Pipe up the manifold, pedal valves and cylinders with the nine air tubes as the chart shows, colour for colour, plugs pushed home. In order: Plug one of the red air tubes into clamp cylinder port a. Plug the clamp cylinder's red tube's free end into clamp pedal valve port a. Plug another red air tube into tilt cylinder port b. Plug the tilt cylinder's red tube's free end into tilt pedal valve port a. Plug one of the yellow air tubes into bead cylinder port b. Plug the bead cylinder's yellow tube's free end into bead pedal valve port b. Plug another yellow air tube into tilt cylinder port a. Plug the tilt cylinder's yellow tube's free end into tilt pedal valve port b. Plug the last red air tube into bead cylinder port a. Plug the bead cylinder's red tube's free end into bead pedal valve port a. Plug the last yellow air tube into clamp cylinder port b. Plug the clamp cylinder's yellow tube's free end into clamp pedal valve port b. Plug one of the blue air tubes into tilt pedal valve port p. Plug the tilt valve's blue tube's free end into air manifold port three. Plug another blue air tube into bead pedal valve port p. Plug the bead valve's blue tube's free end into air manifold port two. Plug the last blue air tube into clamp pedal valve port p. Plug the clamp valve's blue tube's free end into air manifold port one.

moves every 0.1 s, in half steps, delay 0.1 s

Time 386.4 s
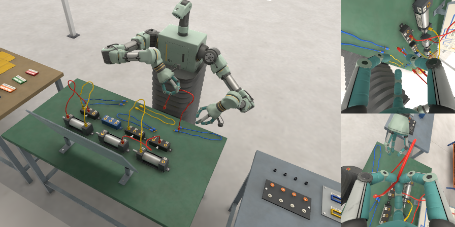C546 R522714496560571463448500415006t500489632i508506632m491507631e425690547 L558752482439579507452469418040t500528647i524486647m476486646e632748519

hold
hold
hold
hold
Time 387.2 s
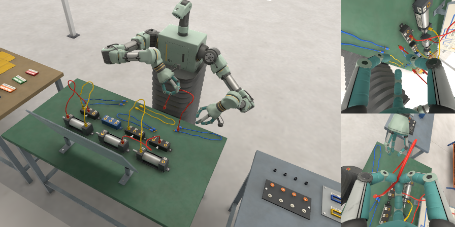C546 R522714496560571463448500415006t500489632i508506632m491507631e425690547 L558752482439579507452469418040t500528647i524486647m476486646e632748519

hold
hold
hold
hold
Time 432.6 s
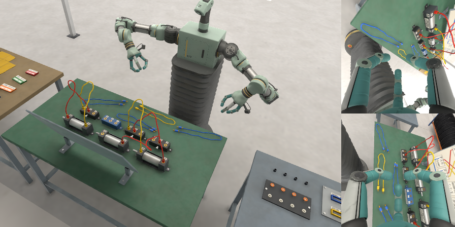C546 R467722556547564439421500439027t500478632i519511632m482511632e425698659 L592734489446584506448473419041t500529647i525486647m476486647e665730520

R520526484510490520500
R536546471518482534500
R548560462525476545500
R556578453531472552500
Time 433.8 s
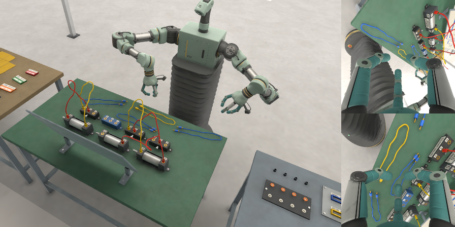C546 R486762540511599487456493410027t500478632i519511632m482511632e430697598 L593734489446584506448473419041t500529647i525486647m476486647e665730520

R524620483517484516500
R512598492509490510500
R506574498
R501544502
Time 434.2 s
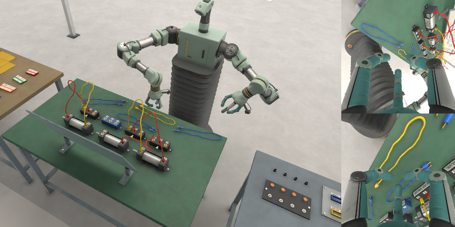C546 R490781537501600499466500406027t500478632i519511632m482511632e440704583 L593734489446584506448473419041t500529647i525486647m476486647e665730520

R499522504
hold
hold
R501498502
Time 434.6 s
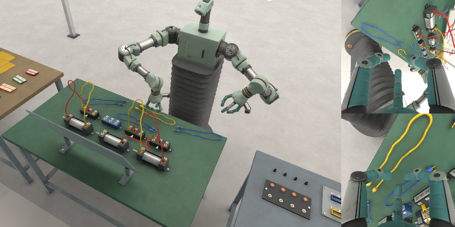C546 R491788537500600500467500405027t500478632i519511632m482511632e441708581 L593734489446584506448473419041t500529647i525486647m476486647e665730520

hold
hold
R499522502
R496548501500502500500
R496570501
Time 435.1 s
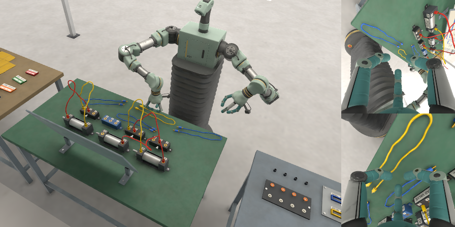C546 R491789537500600500467500405027t500478632i519511632m482511632e441708581 L593734489446584506448473419041t500529647i525486647m476486647e665730520

R496578501
R497574503
R497568503
R499558502
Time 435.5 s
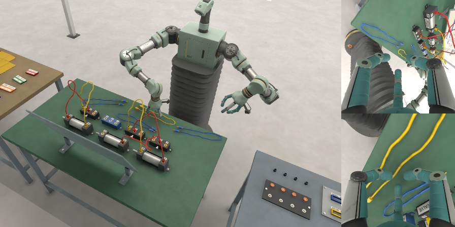C546 R490801536500600500467500406027t500478632i519511632m482511632e442715581 L593734489446584506448473419041t500529647i525486647m476486647e665730520

R499550502
R499534504
hold
hold
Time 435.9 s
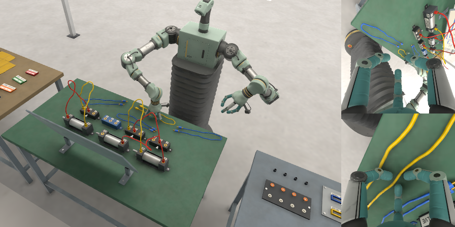C546 R490810537500600500466500406027t500478632i519511632m482511632e444721581 L593734489446584506448473419041t500529647i525486647m476486647e665730520

hold
R499504502t500505500i497498500m503498500
R499508502i496498500m504497500
R499510502t500505500
Rt500504501i496498501m504498501
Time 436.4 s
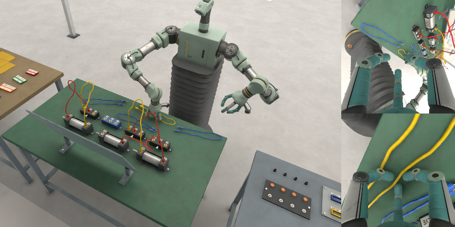C546 R490810537500600500467500406021t500482632i516509632m485509632e444722581 L593734489446584506448473419041t500529647i525486647m476486647e665730520

Ri497498501m503498501
Rt500503501i497498501m503498501
Rt500504500i496498500m504498500
Ri496498501m504498501
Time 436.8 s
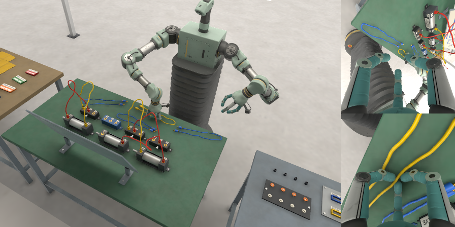C546 R490810537500600500467500406014t500485632i513507632m488507632e444722581 L593734489446584506448473419041t500529647i525486647m476486647e664730520

Rt500504501i496498501m504498501
R499508502i497498501m503498501
Rt500499501i496498501m504498501
Ri496497500m504497500
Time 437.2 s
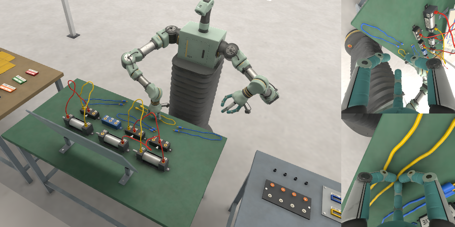C546 R490810537500600500467500406006t500487633i509505633m491505633e444722581 L593734489446584506448473419041t500529647i525486647m476486647e664730520

Ri495497500m505497500
Ri495498500m504498500
R500506506i495498500m505498500
R500490506i499501500m503499500
R500466506499502498500t500503499i496499498m503499498
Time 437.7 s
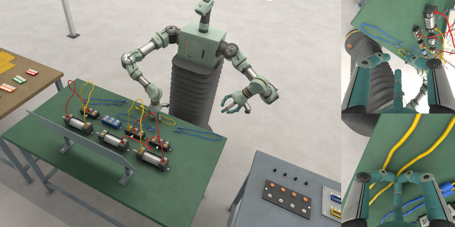C546 R490810536500600500467500406003t500485633i506503633m494503633e444721581 L593734489446584506448473419041t500529647i525486647m476486647e664730520

R500430506496502495500t500506497i493497495m506497495
R501392502493504491500e471446523
R503362503492504488500m507496495e465434530
R509342502491506482500t500505497i493496495
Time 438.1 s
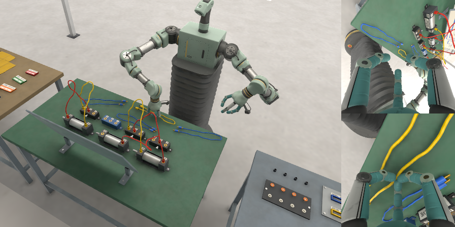C546 R490804536501600499466500406002t500486633i506503634m495503633e441717582 L592734489446584506448473419041t500529647i525486647m476486647e665730520

R513332501488506480500
R518326499487506477500
R522326498487508475500
R528326496486508473500
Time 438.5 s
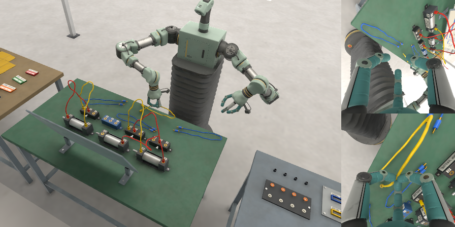C546 R492777536512599492462497407001t500486633i506503634m495503633e436705588 L593734489446584506448473419041t500529647i525486647m476486647e665730521

R532328495486508471500
R534328497483508469500
R540330495483508467500
R548334493482508466500
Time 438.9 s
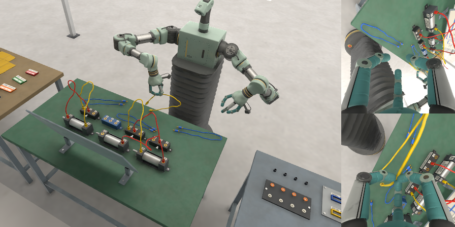C546 R497753535524596485458496409001t500486633i506503634m495503633e432694594 L593734489446584506448473419041t500529647i525486647m476486647e665730521

R561340487483508461500
R574350484482510457500
R582364481482510457500
R583382483482510459500
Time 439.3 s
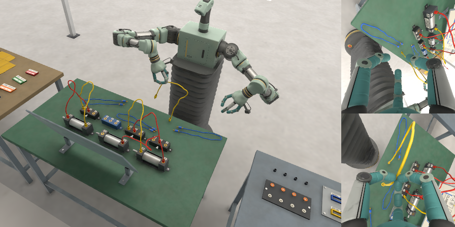C546 R505727533540588475453496412001t500486633i506503634m495503633e432689596 L593734489446584506448473419041t500529647i525486647m476486647e665730521

R569408487486508464500
R554432491488504472500
R532458497493502481500
R516476500
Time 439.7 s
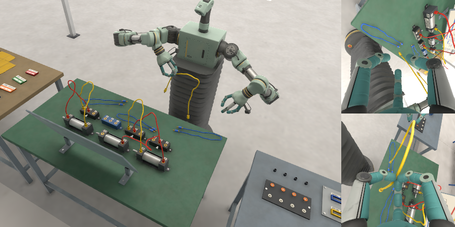C546 R519708529557574465448499415001t500486633i506503634m495503633e434688592 L593734489446584506448473419041t500529647i525486647m476486647e665730520

hold
hold
hold
hold
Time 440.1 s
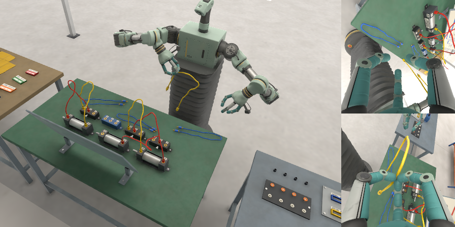C546 R521705528560571463448500415001t500486633i506503634m495502633e435689591 L593734489446584506448473419041t500529647i525486647m476486647e665730520

hold
hold
hold
hold
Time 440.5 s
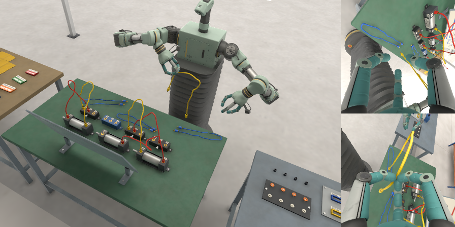C546 R521705528560571463448500415001t500486633i506503634m495502633e435689591 L593734489446584506448473419041t500529647i525486647m476486647e665730520

hold
hold
hold
hold
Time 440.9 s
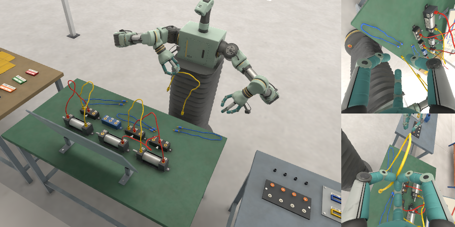C546 R521705528560571463448500415001t500486633i506503634m495502633e435689591 L593734489446584506448473419041t500529647i525486647m476486647e665730520

hold
hold
hold
hold
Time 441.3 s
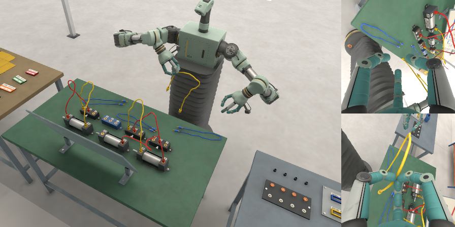C546 R521705528560571463448500415001t500486633i506503634m495502633e435689591 L593734489446584506448473419041t500529647i525486647m476486647e665730520

hold
B501497500
B503490500
B506480500
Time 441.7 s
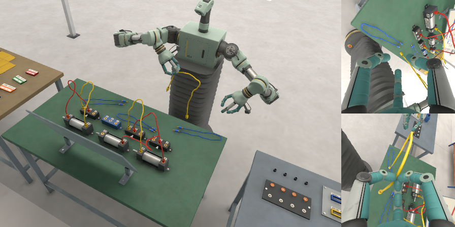C546 R521705528560571463448500415001t500486633i506503634m495502633e434689591 L593734489446584506448473419041t500529647i525486647m476486647e664730521

B510470500
B513461500
B515454500
B516447501
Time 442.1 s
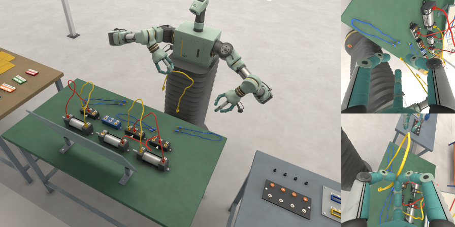C546 R509705530560571463448500415001t500486633i506503634m495502633e421689594 L580734491446584506448473419041t500529647i525486647m476486647e651730522

B518442501
B520438500
B521436500
B521435500
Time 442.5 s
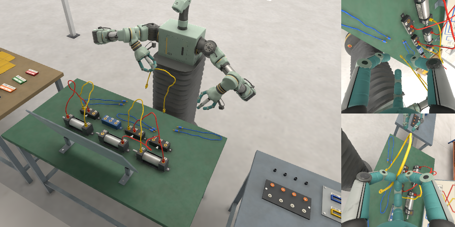C546 R487705534560571463448500415001t500486633i506503634m495502633e397689597 L559734494446584506449473419041t500529647i525486647m476486647e627730526

B521435500
B520436500
B519439501
B518444501
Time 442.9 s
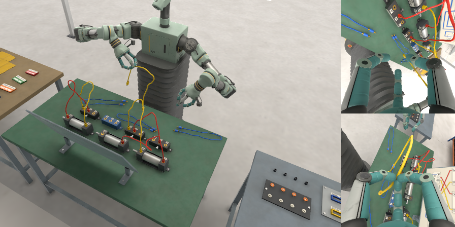C546 R458705538560571463448500415001t500486633i506503634m495502633e368689601 L529734499446584506449473419041t500529647i525486647m476486647e598730531

B516450500
B513458500
B511466500
B508475500
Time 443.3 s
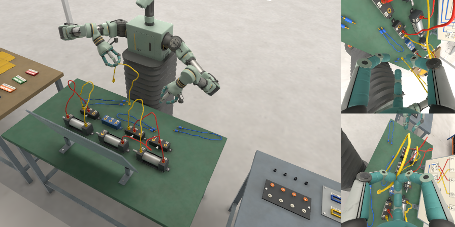C546 R433705542561571463448500415001t500486633i506503634m495502633e345689605 L505734503446584506449473419041t500529647i525486647m476486647e576730535

B505484500
hold
hold
hold
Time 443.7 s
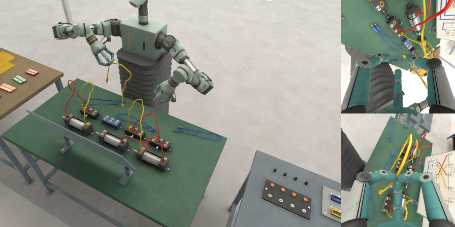C546 R423705544561571463448500415001t500486633i506503634m495502633e337689606 L495734504446584506449473419041t500529647i525486647m476486647e568730536

B500500500
hold
hold
L483504513
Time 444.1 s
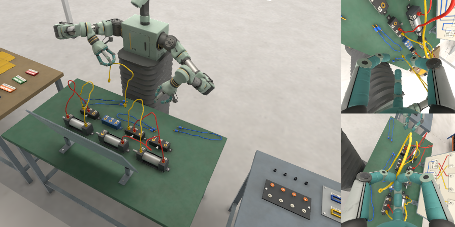C546 R425705543560571463448500415001t500486633i506503634m495502633e338689606 L496734504446584506449473419041t500529647i525486647m476486647e568730536

L470514527501500502500
L450530545501500504500
L428542561500500508500
L411552575500500508500e443580505
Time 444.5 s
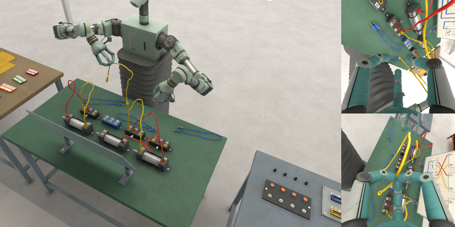C546 R424705543560571463448500415001t500486633i506503634m495502633e337689606 L492736507445584506449473419041t500529647i525486647m476486647e566733536

L396558583501500510500e429590507
L397558585501500510500e426590510
L405554578e427582512
L423544565502500508500
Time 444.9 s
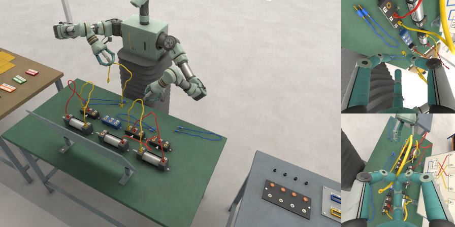C546 R424705543560571463448500415001t500486633i506503634m495502633e337689606 L479744517442581506450471418041t500529647i525486647m476486647e557745537

L441532550
L462520533501500504500
hold
hold
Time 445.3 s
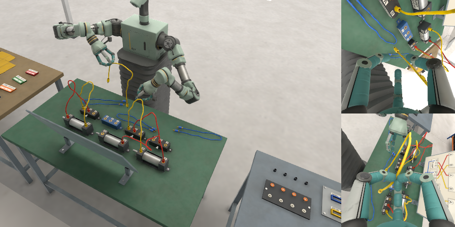C546 R424705544560571463448500415001t500486633i506503634m495502633e337689606 L466752527439579507451470418041t500529647i525486647m476486647e549754539

hold
L499498504
hold
hold
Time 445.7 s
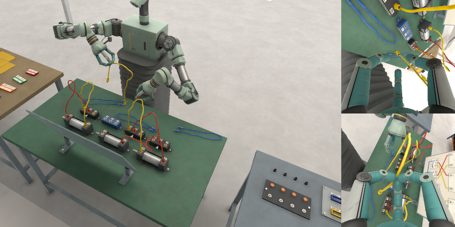C546 R424705543560571463448500415001t500486633i506503634m495502633e337689606 L465752527439579507451469418041t500529647i525486647m476486647e548755539

hold
hold
hold
hold
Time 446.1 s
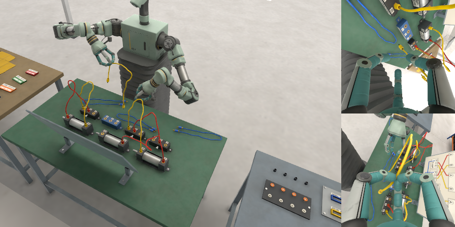C546 R424705543560571463448500415001t500486633i506503634m495502633e337689606 L465752528439579507451469418041t500529647i525486647m476486647e548755539

hold
hold
hold
hold
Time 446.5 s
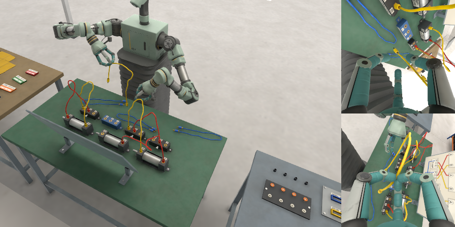C546 R424705543560571463448500415001t500486633i506503634m495502633e337689606 L465752528439579507451469418041t500529647i525486647m476486647e548755539

hold
hold
hold
hold
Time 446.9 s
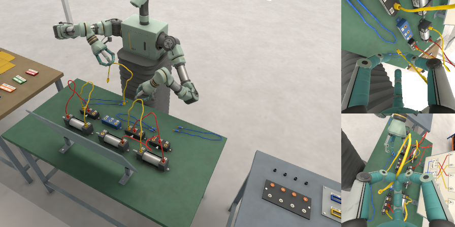C546 R424705543560571463448500415001t500486633i506503634m495502633e337689606 L465752528439579507451469418041t500529647i525486647m476486647e548755539

hold
hold
hold
hold
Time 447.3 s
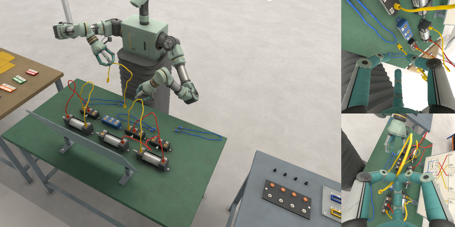C546 R424705543560571463448500415001t500486633i506503634m495502633e337689606 L465752528439579507451469418041t500529647i525486647m476486647e548755539

hold
hold
hold
hold
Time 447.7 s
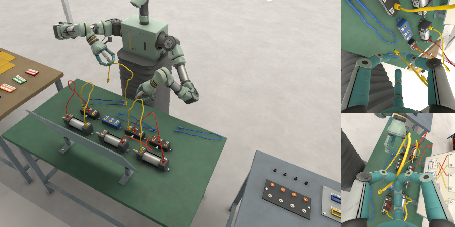C546 R424705543560571463448500415001t500486633i506503634m495502633e337689606 L465752528439579507451469418041t500529647i525486647m476486647e548755539

hold
hold
hold
hold
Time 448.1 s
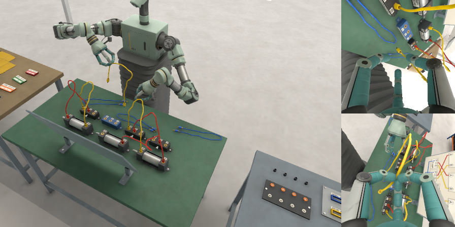C546 R424705543560571463448500415001t500486633i506503634m495502633e337689606 L465752528439579507451469418041t500529647i525486647m476486647e548755539

hold
hold
hold
hold
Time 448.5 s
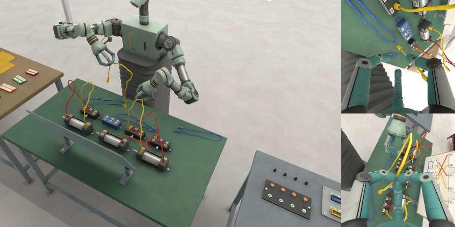C546 R424705543560571463448500415001t500486633i506503634m495502633e337689606 L465752528439579507451469418041t500529647i525486647m476486647e548755539

hold
hold
hold
hold
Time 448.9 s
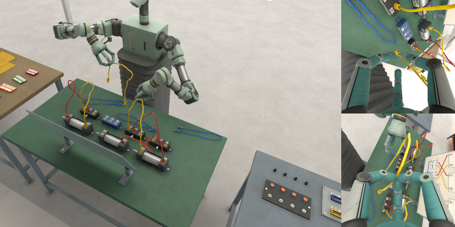C546 R424705543560571463448500415001t500486633i506503634m495502633e337689606 L465752528439579507451469418041t500529647i525486647m476486647e548755539

hold
hold
hold
hold
